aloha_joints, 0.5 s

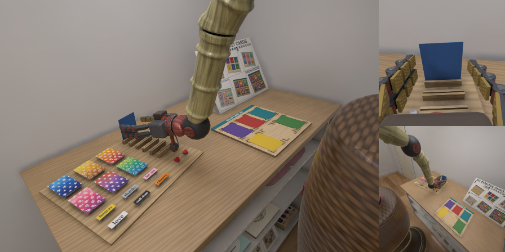R joints 1 42 73 49 -11 -60 3, 790 37 81, 96 16 -25, 16 -99 0, 86. Torso joints 410. Base. Camera 118 435 489, 61 -62 -49, -73 -68 -5
[0.014, 0.728, 1.271, 0.857, -0.198, -1.043, 0.061, 0.65, 0.410, 0.000, 0.000, 0.000]

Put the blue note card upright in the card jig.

[0.008, 0.786, 1.226, 0.808, -0.195, -1.006, 0.067, 0.65, 0.410, 0.000, 0.000, 0.000]
